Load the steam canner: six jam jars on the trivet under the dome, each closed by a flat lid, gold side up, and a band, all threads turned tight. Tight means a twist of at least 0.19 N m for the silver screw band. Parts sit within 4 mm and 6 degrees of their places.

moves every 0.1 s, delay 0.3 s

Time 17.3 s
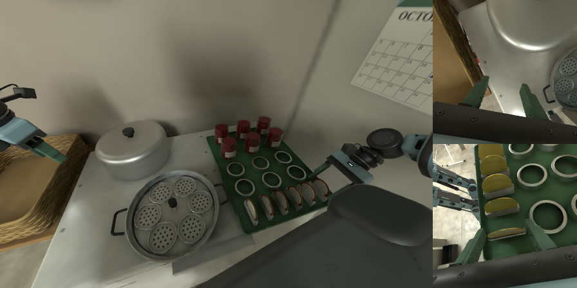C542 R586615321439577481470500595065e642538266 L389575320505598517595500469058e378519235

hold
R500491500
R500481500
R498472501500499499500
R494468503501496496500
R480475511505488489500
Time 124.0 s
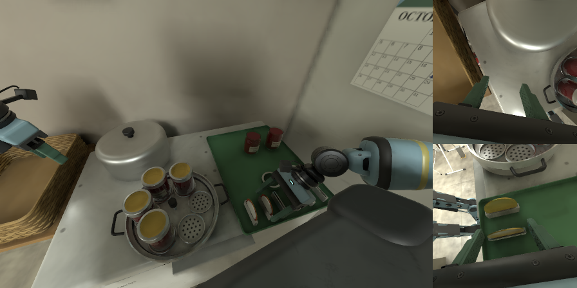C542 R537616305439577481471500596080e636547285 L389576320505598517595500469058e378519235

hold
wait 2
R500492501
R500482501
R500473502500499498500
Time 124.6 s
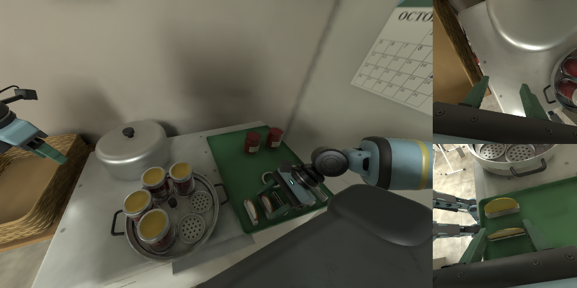C542 R536616305439577481471500596065e636547285 L389576320505598517595500469058e378519235

R501469504501496495500
R501475516504490489500
R500485528508484482500
R502493529512480475500e467509550
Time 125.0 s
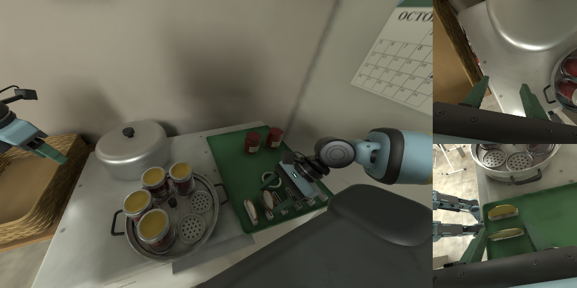C542 R537605307442579481468500595065e636545284 L389576320505598517595500469058e378519235

R504497526517477472500
R505498525521475472500
R504499525523474473500
R503497529526474476500
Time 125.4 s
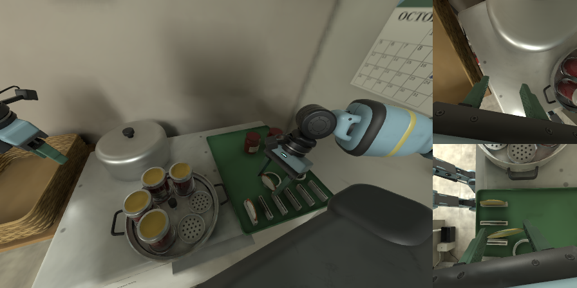C542 R538601318477596485442499582065e624550303 L389577320505598517595500469058e378519235

R501495532528474479500e472496522
R500494533529474482500
R498492536531474485500
R496491539532475489500
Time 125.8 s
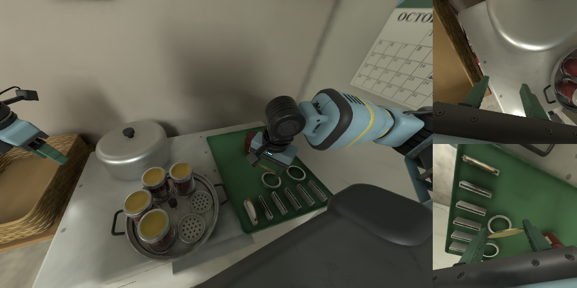C542 R539599331513597521415499552065e609549316 L389577320505598517595500469058e378519235

R494492538530477492500
R495493530522483495500
R497495521513490497500
R498498511506495499500
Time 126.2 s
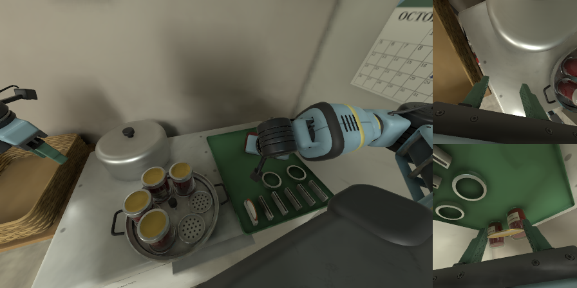C542 R538595347512573567401500517065e608550317 L389576320505598517595500469058e378519235

R499501503502498500500
hold
hold
R501501506
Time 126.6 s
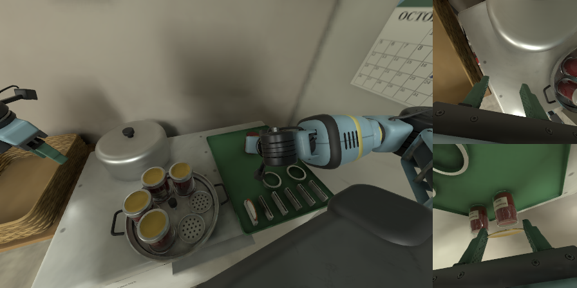C542 R536594353506564577400501507065e610551316 L389576320505598517595500469058e378519235

R501503515
R502505526
R503506534e502498499
R504507535e500498500
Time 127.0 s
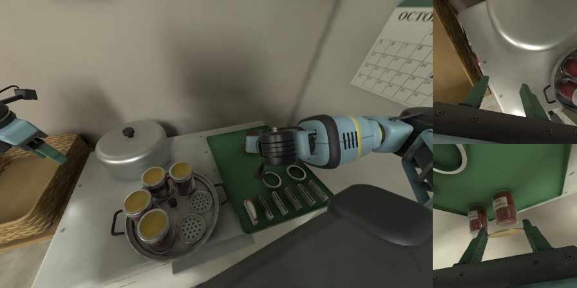C542 R537594356506564576400501508065e610551315 L389576320505598517595500469058e378519235

R503509530501500500500e499501501
R502511520e497502502
R500510511e497502502
R500509505
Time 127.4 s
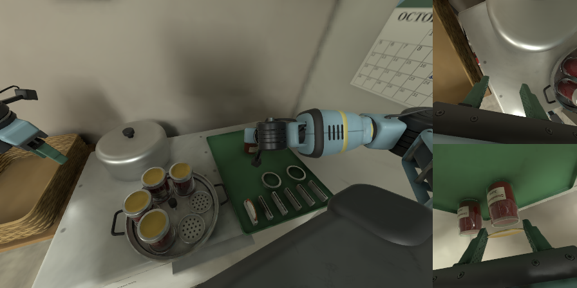C542 R538598371506564577400501508065e610551316 L389577320505599517595500469058e378519235

R500509502
R500505501
hold
hold
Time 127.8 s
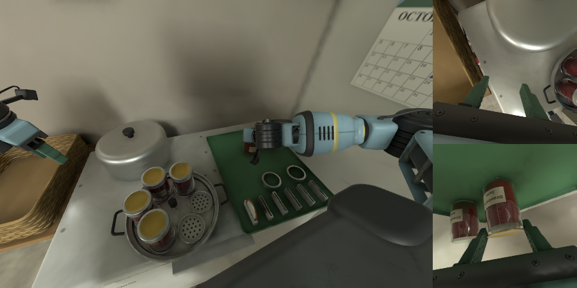C542 R538602374506564577400501508065e609552316 L389576320505598517595500469058e378519235

R501501500500500500514
hold
R500500500
hold
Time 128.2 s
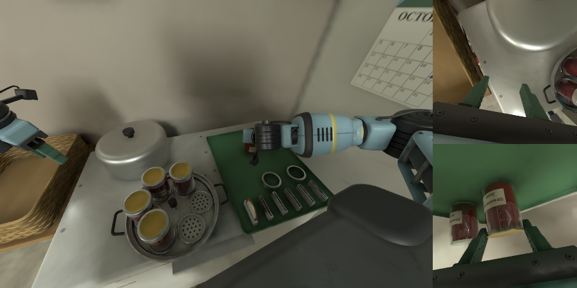C542 R538603374506564577400501508071e609552316 L389576320505598517595500469058e378519235

R500498500
R500490500
R501483497497500500509
R506487479486500501500
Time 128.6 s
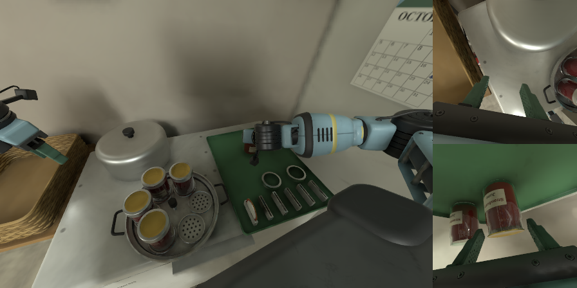C542 R538603374506564577400501507079e609552316 L389576320505598517595500469058e378519235

R512497459473500503500
R517509445464500503500
R518519438460500503500
R517523439462500503500
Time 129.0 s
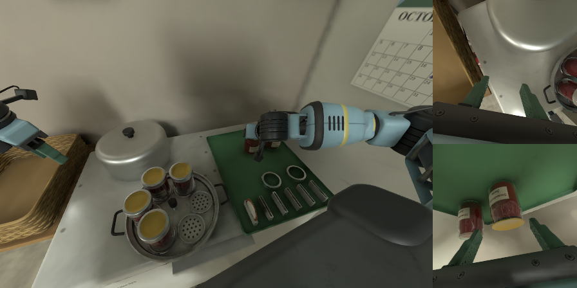C542 R541598365505578562400500508088e613548313 L389576320505598517595500469058e378519235

R516524445467500503500
R512520459477500502500
R508514475487500501500
R504507488
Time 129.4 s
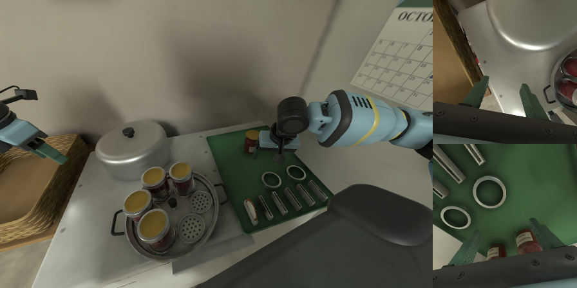C542 R549607339501599512400500507088e621548307 L389576320505598517595500469058e378519235

R501502496
hold
hold
R500510501e499500501
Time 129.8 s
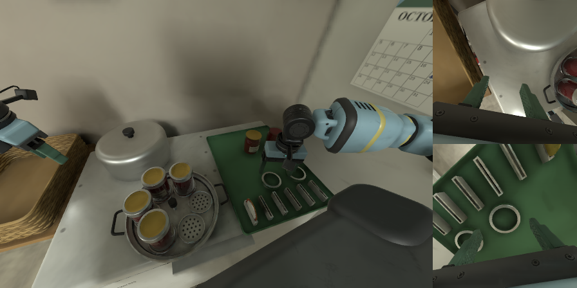C542 R551610332500600501400500507088e623549305 L389576320505598517595500469058e378519235

R501519501e499501501
R501522502
R500522501
R500520501
